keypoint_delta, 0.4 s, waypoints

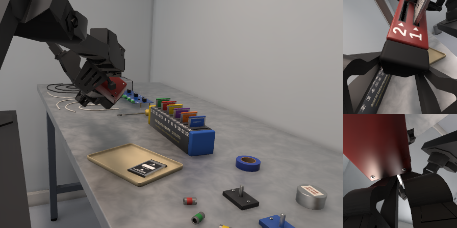R -210 116 851, -46 24 86, -53 70 -48, 4. L -171 183 922, 66 3 -75, -55 70 -46, 48. Camera 326, 2 25 97, 100 -6 0

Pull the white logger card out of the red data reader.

R491502499517499511497523493 L499499501507494505496509496
